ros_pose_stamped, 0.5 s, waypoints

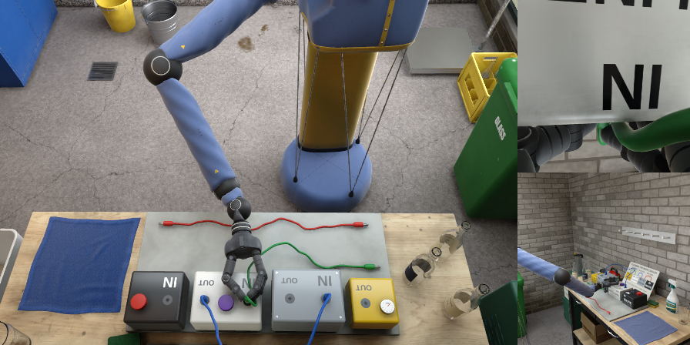R 1004 -434 151, 99 10 -1, -10 99 4, 6, tips 0 -18 175, 15 13 178, -15 8 177. Base. Camera 1317 -384 1283, -53 -1 -85, 2 100 -2
pose: {position: {x: 1.0036, y: -0.4345, z: 0.1511}, orientation: {x: -0.020, y: 0.709, z: 0.050, w: 0.703}}
gripper: {position: 0.0059}
thumb: {thumb_x: 0.0000, thumb_y: -0.0179, thumb_z: 0.1751}
index: {index_x: 0.0152, index_y: 0.0132, index_z: 0.1777}
middle: {middle_x: -0.0152, middle_y: 0.0077, middle_z: 0.1773}
base: {forward: 0.0000, left: 0.0000, turn_left: 0.000}

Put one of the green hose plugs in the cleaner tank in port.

pose: {position: {x: 1.0042, y: -0.4345, z: 0.1402}, orientation: {x: -0.020, y: 0.710, z: 0.050, w: 0.703}}
gripper: {position: 0.0000}
thumb: {thumb_x: 0.0000, thumb_y: 0.0120, thumb_z: 0.1594}
index: {index_x: 0.0152, index_y: -0.0128, index_z: 0.1648}
middle: {middle_x: -0.0152, middle_y: -0.0160, middle_z: 0.1643}
